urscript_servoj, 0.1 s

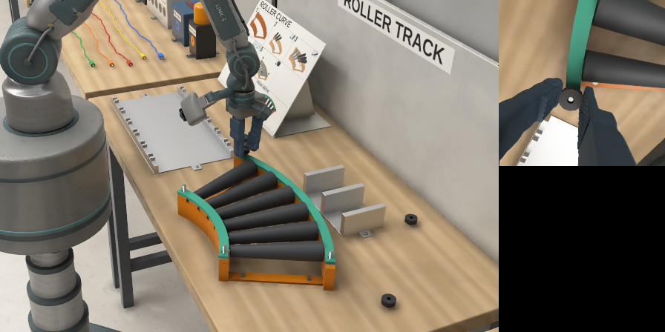R joints 32 39 117 0 24 -120, 435 -256 936, 0 0 -100, -100 4 0, 26. Torso joints 295. Base. Camera -552 -1433 1838, 56 64 -52, 77 -64 3
servoj([0.5635, 0.6802, 2.0411, -0.0079, 0.4185, -2.0913])
rq_move(180)
set_torso([0.295])
set_base([0.000, 0.000, 0.0000])

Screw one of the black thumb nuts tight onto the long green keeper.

servoj([0.5517, 0.6761, 2.0537, 0.0026, 0.4103, -1.5500])
rq_move(253)
set_base([0.000, 0.000, 0.0002])
